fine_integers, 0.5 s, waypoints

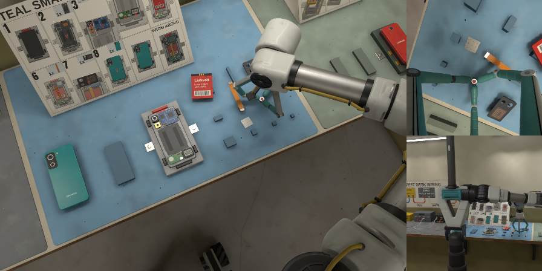R 485 -418 -8, 0 0 -100, 100 -2 0, 14, tips 0 -13 167, 11 7 167, -12 6 168. Base. Camera 115 -80 993, 33 -14 -93, -42 -91 -1
48465,-41791,-819,-22423,-22004,-45,1356,0,-1325,16729,1131,657,16747,-1151,649,16762,0,0,0

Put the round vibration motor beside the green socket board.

48535,-41867,-1121,-22417,-22019,-52,399,0,-825,16729,731,357,16747,-681,393,16764,6,-4,-1
